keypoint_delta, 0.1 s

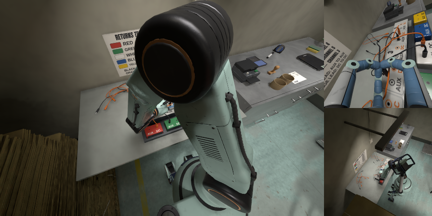R 52 489 372, 60 33 73, 21 82 -54, 0, tips 0 -2 134, 9 9 134, -7 5 133. Base. Camera 1503, 0 85 53, 100 0 0

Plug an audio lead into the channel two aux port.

R496504495t500511491i487489488m512492489 B500500500
